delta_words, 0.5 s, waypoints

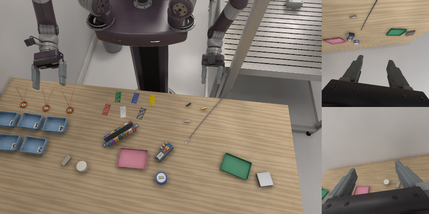R -431 716 497, 10 29 -95, -99 15 -6, 94. L 210 906 629, -11 50 -86, 93 -26 -27, 59. Camera 1130, -2 88 48, 100 2 0

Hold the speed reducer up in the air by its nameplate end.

R left 1 tipaway 0 L right 22 down 24 near 33 tipaway 30 ccw 31 tipleft 6
